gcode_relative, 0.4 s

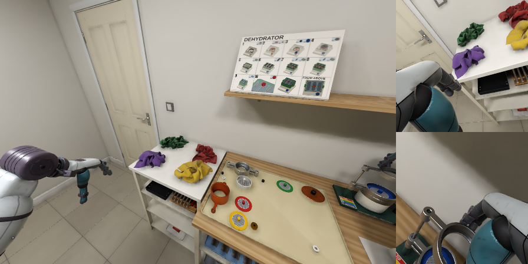R 783 -747 237, 7 -1 -100, 100 2 7, 96, tips 21 2 154, 33 119 156, 9 118 154. L 418 551 211, 0 0 -100, -98 -18 0, 119, tips 21 14 152, 30 -130 154, 6 -130 154. Base. Camera 134 23 684, 86 22 -47, 25 -97 0

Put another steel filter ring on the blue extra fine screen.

T1 G91 G1 X0.0 Y0.3 Z-53.4 A0.0 B0.0 C0.0 S81.6
